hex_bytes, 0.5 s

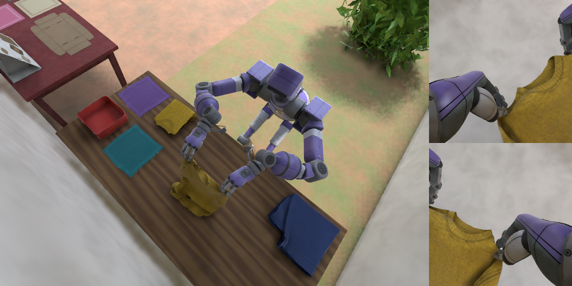R -62 906 371, -36 73 -58, -39 -68 -62, 0, tips 14 40 124, 22 51 126, 4 48 126, -12 47 121. L 92 908 233, -54 73 -42, 57 68 45, 0, tips 16 -40 124, 22 -52 126, 7 -49 126, -12 -46 122. Base. Camera 1196, 5 89 44, 100 -6 0

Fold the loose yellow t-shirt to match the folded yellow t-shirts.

8864307C39728077F7FFF80080080080080080080080080080080080087EBD27C069E7F87FBFFF800800800800800800800800800800800800800800800
